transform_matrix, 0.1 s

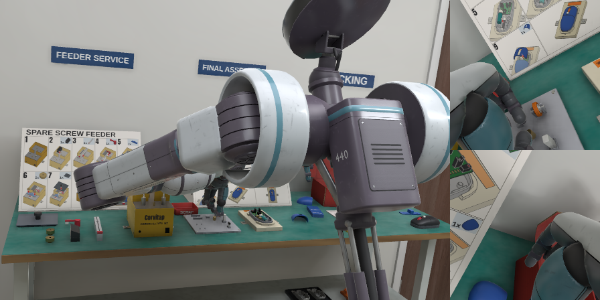R 868 -479 122, -10 -18 -98, 86 -50 0, 40, tips 21 16 153, 21 100 155, 9 54 93. L 696 5 31, 1 0 -100, -100 -7 -1, 3, tips 24 -41 133, 27 -75 135, 9 -55 93. Base. Camera -741 604 563, 90 -39 -19, -38 -92 9
right matrix: 0.494 0.863 -0.101 0.868 0.845 -0.504 -0.176 -0.479 -0.203 0.001 -0.979 0.122; gripper: 0.040; thumb: 0.021 0.016 0.153; index: 0.021 0.100 0.155; middle: 0.009 0.054 0.093
left matrix: 0.069 -0.998 0.011 0.696 -0.998 -0.069 0.000 0.005 0.001 -0.011 -1.000 0.031; gripper: 0.003; thumb: 0.024 -0.041 0.133; index: 0.027 -0.075 0.135; middle: 0.009 -0.055 0.093
base: 0.000 0.000 0.000

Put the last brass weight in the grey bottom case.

right matrix: 0.494 0.864 -0.101 0.868 0.845 -0.504 -0.176 -0.479 -0.202 0.002 -0.979 0.122; gripper: 0.041; thumb: 0.021 0.017 0.153; index: 0.021 0.099 0.154; middle: 0.009 0.054 0.092
left matrix: 0.069 -0.998 0.012 0.696 -0.998 -0.069 -0.002 0.004 0.003 -0.012 -1.000 0.021; gripper: 0.004; index: 0.026 -0.075 0.135
